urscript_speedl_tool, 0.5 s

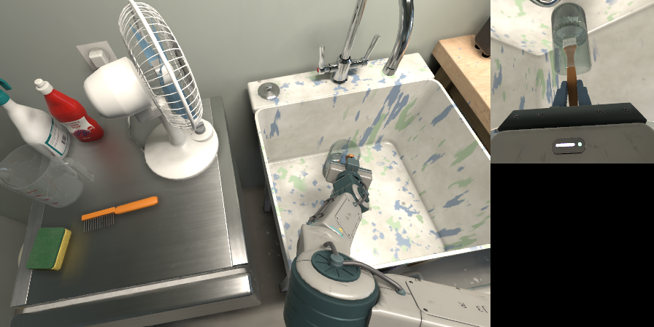R 254 758 405, 26 55 79, -95 -2 32, 18. Camera 1515, -6 88 47, 100 7 0

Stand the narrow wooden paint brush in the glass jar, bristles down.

speedl(in_tool([0.011, 0.000, 0.009, 0.00, 0.00, 0.00]), a=5)
rq_move(255)
